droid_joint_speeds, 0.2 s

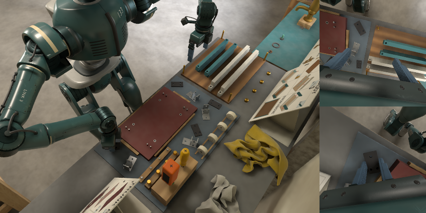R joints 83 57 -117 130 -114 68 -144, 303 -211 23, -1 0 -100, -68 73 0, 31. L joints 114 80 -110 130 96 -90 50, 327 314 199, 0 -1 -100, -1 100 -1, 110. Torso joints 405. Base. Camera 754 -457 963, -37 45 -81, 75 66 2

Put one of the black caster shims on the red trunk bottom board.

[0.13, -0.03, 0.13, 0.16, 0.15, 0.21, 0.26, 0.81, 0.00, 0.00, 0.00, 0.00, 0.00, 0.00, 0.00, 0.00, 0.000, 0.000, 0.000, 0.00]
